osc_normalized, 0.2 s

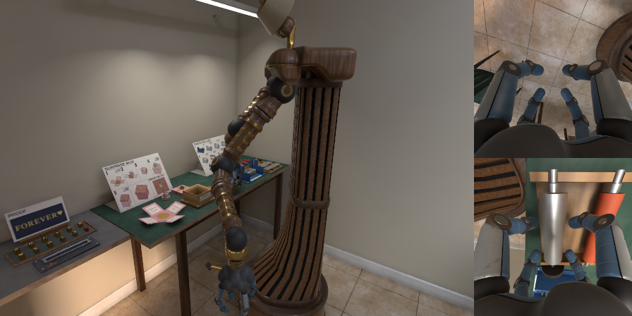R 378 -281 69, -1 0 -100, 41 -91 0, 89, tips 0 -54 179, 55 0 178, 0 54 178, -55 0 178. L 257 739 -3, 0 0 -100, 52 -86 0, 59, tips 0 40 179, 39 0 179, 0 -39 179, -39 0 179. Base. Camera 190 1549 826, 8 -95 -30, -100 -8 0

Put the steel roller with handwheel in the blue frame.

[0.000, -0.001, -0.087, 0.000, 0.000, 0.000, 0.09, 0.000, 0.000, 0.000, 0.000, 0.000, 0.000, 0.000, 0.000, 0.000, 0.000, 0.000, 0.000, 0.000, 0.000, 0.000, 0.000, 0.000, 0.000, 0.39, 0.000, 0.000, 0.000, 0.000, 0.000, 0.000, 0.000, 0.000, 0.000, 0.000, 0.000, 0.000, 0.000, 0.000, 0.000]
